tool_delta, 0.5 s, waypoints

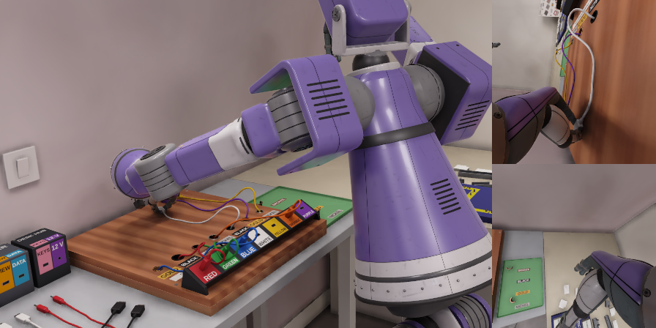R 257 208 1770, 9 88 -47, -21 47 85, 96, tips 15 -12 123, 21 106 124, 4 106 125, -13 107 122. L -263 588 1551, -29 77 57, -89 0 -46, 4, tips 14 -33 124, 16 -60 126, 7 -44 66, -10 -41 58. Base. Camera 645, -1 29 96, 100 5 0

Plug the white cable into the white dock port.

R500500500t500500500 L485496467500500500496t503487496i502515495m500499497r500499497
